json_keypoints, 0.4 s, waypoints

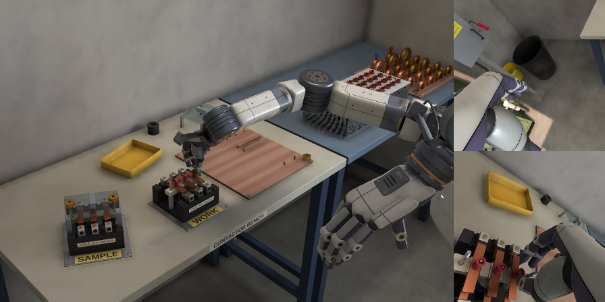R 691 -352 104, 1 -9 -100, 34 -94 9, 17, tips 15 31 124, 24 63 125, 6 63 126, -10 40 66, -22 40 58. L 527 337 390, 0 0 -100, -100 0 0, 96, tips 15 12 123, 21 -106 124, 4 -106 125, -13 -107 122, -28 -104 102. Base. Camera 836 896 904, -16 -84 -51, -99 17 3
{"right": {"points": [690.6, -341.1, 223.8, 685.1, -334.8, 102.6, 697.9, -369.7, 106.0], "thumb": [15.4, 30.7, 124.4], "index": [24.0, 63.0, 125.4], "middle": [6.0, 63.1, 125.8], "ring": [-10.0, 40.1, 65.6], "little": [-21.5, 40.2, 58.3]}, "left": {"points": [527.1, 336.8, 509.9, 469.0, 336.7, 390.0, 585.0, 336.8, 389.9], "thumb": [15.1, 12.0, 123.1], "index": [21.1, -105.7, 124.2], "middle": [4.0, -106.2, 125.3], "ring": [-12.5, -106.9, 121.5], "little": [-28.1, -104.4, 102.2]}, "base": [0.0, 0.0, 0.000]}

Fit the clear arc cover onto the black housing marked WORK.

{"right": {"points": [668.6, -392.7, 267.2, 676.6, -395.0, 146.1, 683.4, -430.7, 152.9], "thumb": [15.4, 30.8, 124.4], "index": [24.0, 63.4, 125.5], "middle": [6.0, 62.7, 125.8], "ring": [-10.0, 40.1, 65.9], "little": [-21.5, 39.2, 59.3]}, "left": {"points": [526.7, 336.9, 510.0, 468.6, 336.8, 390.1, 584.6, 336.8, 390.0]}}
